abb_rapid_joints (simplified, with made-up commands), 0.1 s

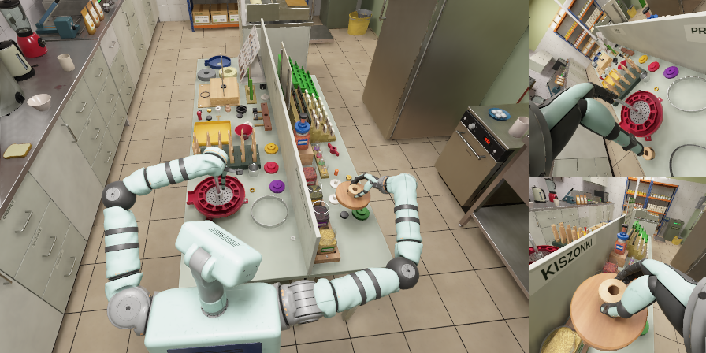R joints 19 92 7 74 147 -86 28, 477 -513 317, 2 57 -82, 100 -3 0, 42, tips 13 12 104, 18 67 105, 3 67 105. L joints 123 41 -76 90 117 -106 111, 510 -15 395, 0 0 -100, -100 0 0, 81, tips 13 10 103, 18 -89 104, 3 -90 105. Torso joints 237. Base. Camera -249 -107 1221, 67 -5 -74, -7 -100 0
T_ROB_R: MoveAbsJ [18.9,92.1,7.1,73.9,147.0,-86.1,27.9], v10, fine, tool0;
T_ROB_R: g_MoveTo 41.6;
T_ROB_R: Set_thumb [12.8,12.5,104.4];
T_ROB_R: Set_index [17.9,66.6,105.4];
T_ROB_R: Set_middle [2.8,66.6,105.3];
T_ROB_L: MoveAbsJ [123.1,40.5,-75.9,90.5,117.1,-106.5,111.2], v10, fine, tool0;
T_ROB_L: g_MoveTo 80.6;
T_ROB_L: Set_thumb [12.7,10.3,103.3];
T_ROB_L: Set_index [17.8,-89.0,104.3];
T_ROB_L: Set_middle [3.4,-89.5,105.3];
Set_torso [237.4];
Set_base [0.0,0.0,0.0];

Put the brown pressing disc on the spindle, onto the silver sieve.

T_ROB_R: MoveAbsJ [30.0,92.8,-1.1,78.7,143.9,-83.8,35.1], v500, fine, tool0;
T_ROB_R: g_MoveTo 27.1;
T_ROB_R: Set_thumb [15.0,35.2,99.4];
T_ROB_R: Set_index [17.7,52.5,103.2];
T_ROB_R: Set_middle [4.0,58.2,103.9];
